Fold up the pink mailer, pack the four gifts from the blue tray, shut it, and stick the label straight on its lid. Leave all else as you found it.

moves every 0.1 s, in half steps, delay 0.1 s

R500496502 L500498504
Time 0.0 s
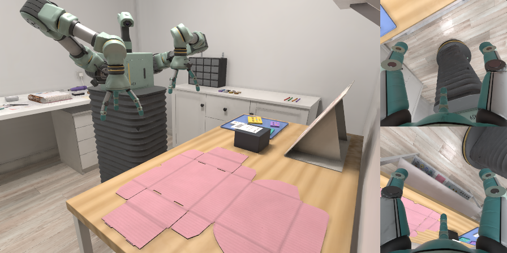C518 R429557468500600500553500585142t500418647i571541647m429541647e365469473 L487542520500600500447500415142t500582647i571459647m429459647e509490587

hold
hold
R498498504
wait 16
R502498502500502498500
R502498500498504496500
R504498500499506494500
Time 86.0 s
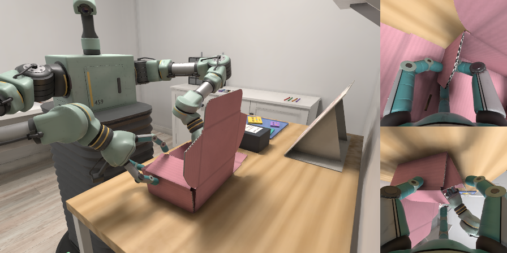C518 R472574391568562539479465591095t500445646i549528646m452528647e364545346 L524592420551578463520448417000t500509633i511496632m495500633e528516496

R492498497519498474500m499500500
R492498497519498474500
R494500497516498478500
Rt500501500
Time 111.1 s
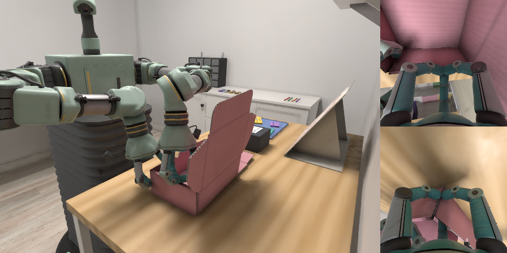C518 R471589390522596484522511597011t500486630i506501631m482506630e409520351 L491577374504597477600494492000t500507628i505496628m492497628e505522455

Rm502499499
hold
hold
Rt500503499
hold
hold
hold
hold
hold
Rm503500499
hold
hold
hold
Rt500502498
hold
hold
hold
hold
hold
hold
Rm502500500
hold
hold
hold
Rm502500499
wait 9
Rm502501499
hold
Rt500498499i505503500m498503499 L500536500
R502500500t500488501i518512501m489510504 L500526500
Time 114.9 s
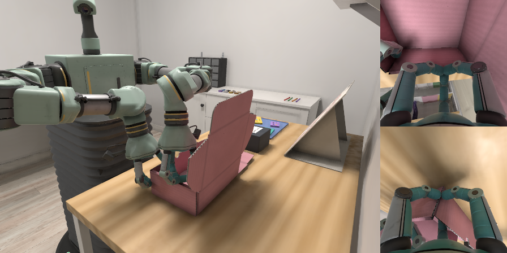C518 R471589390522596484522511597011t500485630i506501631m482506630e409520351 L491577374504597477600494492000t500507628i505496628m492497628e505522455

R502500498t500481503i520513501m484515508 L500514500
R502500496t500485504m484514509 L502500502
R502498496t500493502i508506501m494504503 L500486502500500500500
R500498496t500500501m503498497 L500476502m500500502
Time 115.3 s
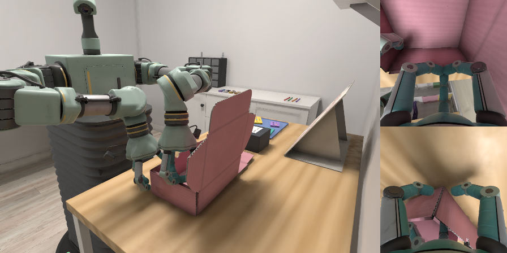C518 R471589390522596484521511597047t500469632i524512632m468519637e409520351 L491577374503598478600495492000t500508629i505495629m492496629e505521455

R500496498t500501500m507495494 L499466510
R500496498500496502500 L512464541498496498500t500503501i503496501m497498501
R502496496499492506500 L524468577496494496500t500511501i511492501m491494501
R503496494497490508500m501499499 L536472602495490493500t500516501i517490501m487492501
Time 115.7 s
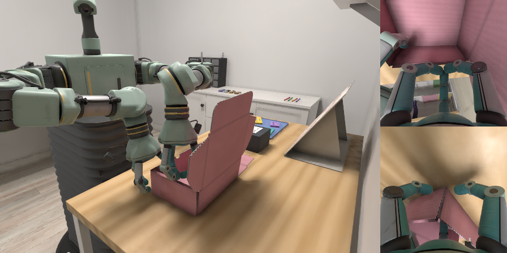C518 R472589388522596485520511597047t500469633i527515633m472516633e409520351 L492572377504597478600494493006t500511632i506491632m490495632e510517460

R505498494497488510500 L539474611495490493500i514493501
R503496494497488510500 L537476610497490494500i508498500
R503496492499486510500 L533476606496488496500t500503500i504500500m496498500
R501498492497480510500 L524482595500472504500t500509501i509497501m491494501
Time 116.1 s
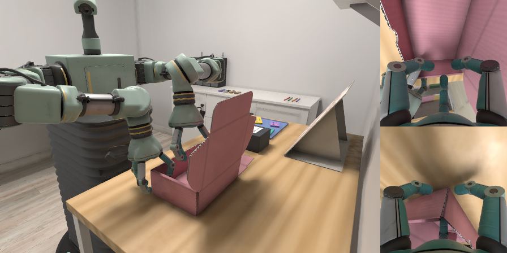C518 R472589387518597485513513598047t500468633i527515633m473516633e410519351 L498568393509596475599490499035t500525632i521483632m479488632e519515473

R501500494497470514500 L514488582501454514500t500511506i514494509m486492509
R500502496496464516500 L506494573502442522500t500512508i512495509
R502502496496460518500 L505496569503438524500t500507507m493496507
R503502494496460518500e521478512 L505494569503436524500
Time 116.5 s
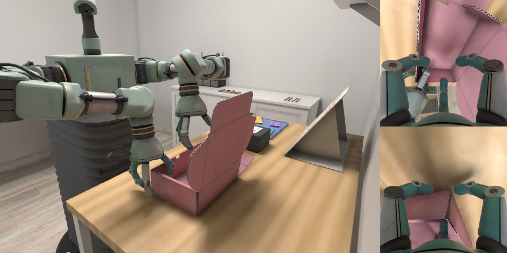C518 R472590386512598485493515599047t500469633i527515633m473516633e412516352 L501566410509597477596498527063t500538639i534479640m465481641e526516488

R502502496496462516500t500503500i496498500m503498500 L501494566504438523500t500503502i500501501
R507500495499472512500t500511500i490494500m510494500 L496498556502448518500t500501500
R511498493499482510500i489494500m510494500 L489500543501460512500t500500499
R515498492499488508500t500512500i490494500m510494500 L487502533499468508500t500499500i499501500m501500500
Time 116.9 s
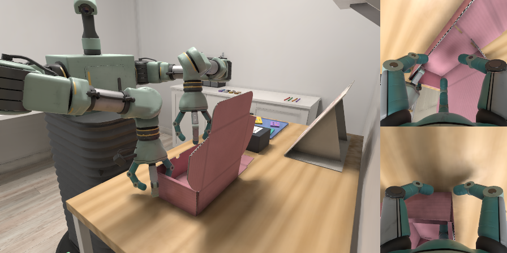C518 R473590385506599486473516595039t500472633i523513633m476514633e414513354 L502565420504598480582508556066t500540642i535479642m465480642e528519495

R515500492499490508500t500502498i497498498m503498498 L485502531499470506500
R515500492499492506500t500508495i489494492m511493492 L485502531499470508500
R515498492499492506500t500515489i480489483m520489483 L483502530499470508500
R517498492499492506500t500519487i477487479m523487479 L483502530499470508500
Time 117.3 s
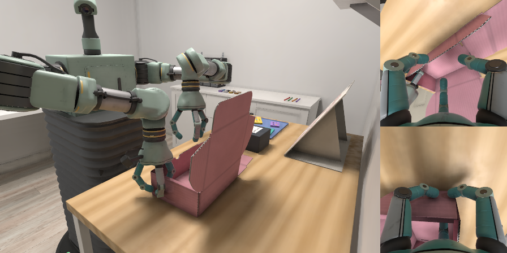C518 R476590383502599486465514593018t500482631i514508631m485508631e418512356 L499566426503598480569512571064t500540642i535480642m465480642e529522498

R515498492499492506500t500513491i482492485m521489483 L485502531499470506500
R515500492499492506500t500510494i489500495m518489487 L485502531499470506500
R513500491499492506500t500507496i492502498m515490490 L485504529499472506500
R499498488499496506500t500505497i495504500m512492493 L488502521500480504500
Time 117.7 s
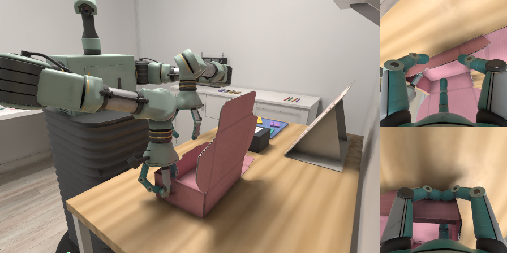C518 R479591381499599486460513591008t500488629i508500626m486508630e420512357 L497567431503598480554515583064t500540642i534480642m465480642e530525501

R481498486498502504500t500502498i498506501m508493495
R468498481t500500499i500508502m506494496
R464500480498506500500t500498500i502509503m504495498
R464500482500504500500t500497501i503508503m502496499
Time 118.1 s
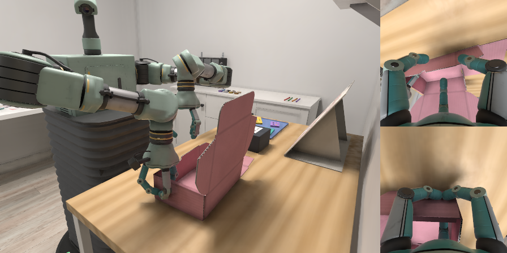C518 R477591378497599485459513590009t500488630i509502629m486508631e418511356 L495568434503598480546517587064t500540642i534480642m465480642e530526503

R465500484500504500500t500498501i502504502m502498499
R475502489t500501500i499499499m501500499
R487504493500502500500i498497498m500502500
R494508497t500499499i499498498m499502500
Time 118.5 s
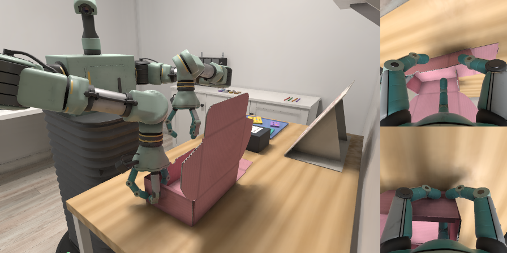C518 R472591376497599485461513591013t500486630i511506630m485507630e414511354 L495568434503598480546516587064t500540642i534480642m465480642e530526503

R496512500t500497500i501500499m498503500
R498518500t500495500i503501500m496503500
R498526500t500494501i507505502m495503501
R498532502t500495502i507505503m495503502
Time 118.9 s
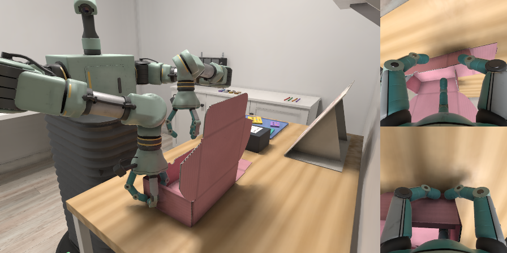C518 R471594375497599485462512591018t500483630i512505629m482510631e414513353 L495568434502598480546516587064t500540642i534480642m465480642e530526503

R498532502i505505503m499501502
R496526502i503503502
Rt500499501m497502507
R494522497i501502501m495503508
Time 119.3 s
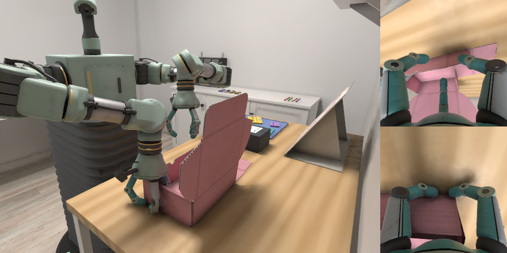C518 R472596376498599486461512591024t500479632i518509632m484509627e414515353 L495567434503598480546517587064t500540642i534480642m465480642e530526503

Rm494504509
Ri501503501m492505510
Rm491505511 L500502498
Ri501503502m490506512 L509524489
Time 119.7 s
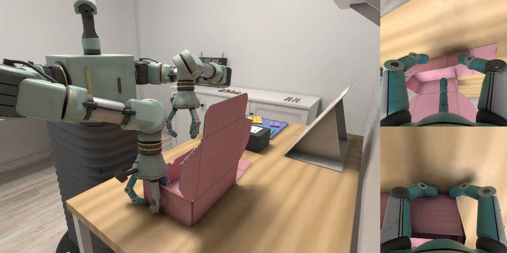C518 R472596376499599487461512591024t500478633i519510632m486509627e414515353 L495567434503598480546517587064t500540642i534480642m465480642e530526503

Rm488506512 L520550480
Rm487507513 L529568473502498500500
Rm485507513 L533568469502500500500
Rm484508514 L534548467504520498500
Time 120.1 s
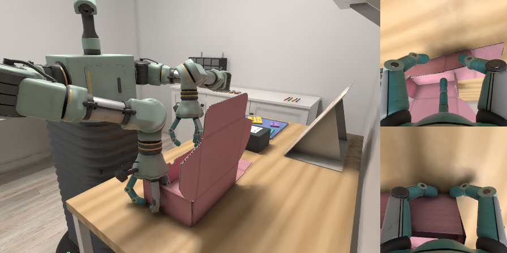C518 R472596376499599486461512591024t500478633i519511633m486509628e414515353 L500578430502598481546516587064t500540642i534480642m465480642e530532502

Ri501502501m483508514 L534524467504546496500
Rm482509514 L526504463509568493500
Rm481509514 L514500459511580491500
Rm480510514 L497502451511584487500
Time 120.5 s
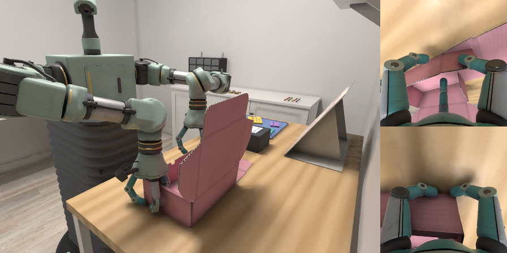C518 R472595376499599486461512591025t500478633i519512633m486509629e414515353 L505581424499599486573510567065t500540642i534480642m465480642e529530498

L484502446511578487500
Ri501500500m479510513 L468502442509546489500
Rm478511513 L460502440509506493500
Ri500499500m477511513 L456502443507462495500
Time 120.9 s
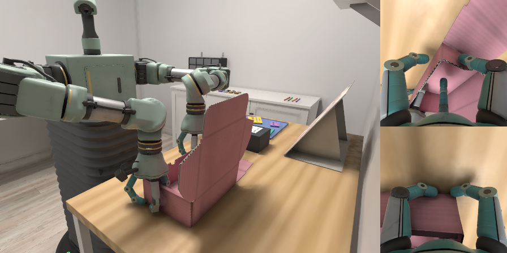C518 R472595376499599486461512592026t500478633i520512633m485509629e414515353 L501582415502600492591501541065t500540642i534480642m465480642e525525484

Rm477511513 L457500447506432497500
Rm476511513 L462500460502412500500t500499499
Rm476511513 L469498471498408502500
L481500486496434502500
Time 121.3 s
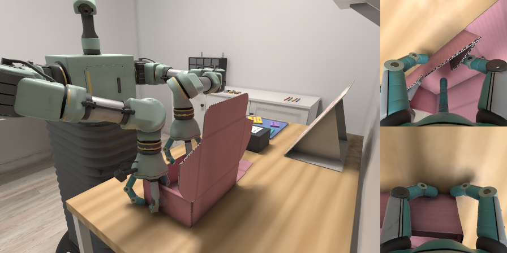C518 R472595376499599487462512592026t500478633i520512633m484509630e413515353 L495582407505600496568499573065t500541642i534480642m465480642e520526475

Rm476512513 L492498495498472502500
Rm475512513 L507500507502526500500t500499500
L519500514504566498500t500498500
L531500527500588498500
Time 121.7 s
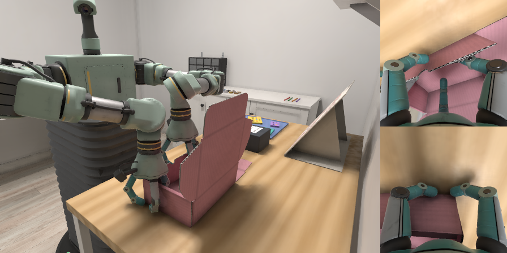C518 R472595376499599487462512592026t500478633i520511633m484510630e413515353 L494582407505600496565499576064t500539641i534480642m465480642e519527473

Rm474512512 L540498540498590500500
R494528499 L545498551494570501500
Rm474512512 L543498553494542503500t500501500
L532496542493510505500
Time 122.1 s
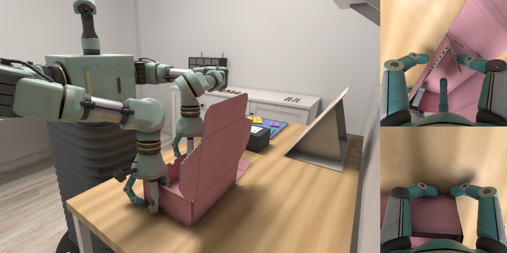C518 R472595375499599487462512592027t500478633i520511633m483510629e413515353 L501582415502600492592501540064t500539641i534480642m465480642e525525485

L519496526495488506500
L509494513497476506500
L505492507498474504500
L503472506498478504500
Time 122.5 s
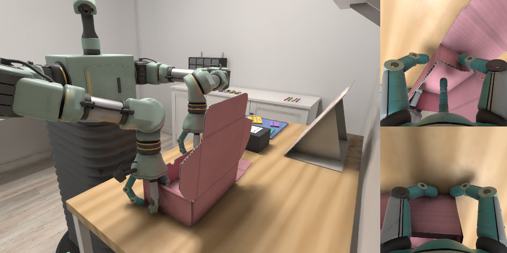C518 R472595375499599487462512592027t500478633i520511633m483510629e413515353 L504581419500599489587505548064t500540641i534480642m465480642e527526491

L504450504498484504500
L502430504498486504500
Rm474512513 L505434507500488504500t500498499i496503495m504502495
L528462523497486508500t500495494i496503494m504503494
